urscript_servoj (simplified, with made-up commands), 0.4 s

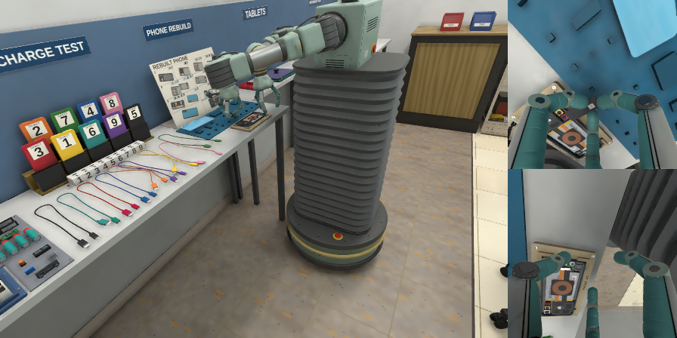R joints 79 -7 -95 95 -124 104 84, 328 133 851, -17 -1 -99, -95 27 16, 73, tips 0 -45 147, 39 22 147, -38 23 147. L joints 72 53 -85 115 -138 99 27, 457 260 837, 10 -2 -100, 99 -8 10, 16, tips 0 16 132, 14 -7 132, -14 -7 132. Torso joints 348. Base. Camera -328 1200 1310, 49 -68 -54, -84 -54 -8
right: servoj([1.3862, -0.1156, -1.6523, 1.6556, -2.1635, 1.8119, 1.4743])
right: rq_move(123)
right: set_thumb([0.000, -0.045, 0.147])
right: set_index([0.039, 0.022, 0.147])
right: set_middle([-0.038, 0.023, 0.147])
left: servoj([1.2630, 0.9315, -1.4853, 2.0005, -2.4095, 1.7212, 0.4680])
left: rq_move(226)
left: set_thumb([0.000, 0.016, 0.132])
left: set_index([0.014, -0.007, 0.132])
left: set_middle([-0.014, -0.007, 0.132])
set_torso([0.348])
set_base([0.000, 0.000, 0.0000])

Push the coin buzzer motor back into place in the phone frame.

right: servoj([1.3737, -0.1400, -1.6447, 1.5791, -2.0796, 1.7891, 1.2094])
right: set_middle([-0.039, 0.023, 0.147])
left: servoj([1.2716, 0.9317, -1.5016, 1.9993, -2.4030, 1.7074, 0.4765])
left: rq_move(253)
left: set_thumb([0.000, 0.014, 0.131])
left: set_index([0.010, -0.006, 0.130])
left: set_middle([-0.009, -0.005, 0.130])
set_torso([0.349])
set_base([0.000, 0.000, 0.0001])
